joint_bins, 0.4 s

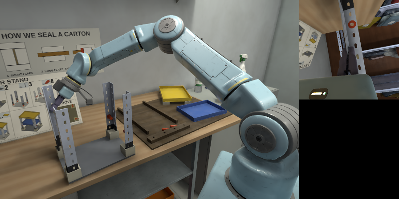R joints 22 56 50 77 -10 44 -77, 716 171 204, 23 67 -71, -93 35 3, 2. Torso joints 579. Base. Camera 90 480 480, 52 -77 -38, -83 -56 -1

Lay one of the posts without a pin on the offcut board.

132 124 133 141 126 114 121 0 128 128 128 128
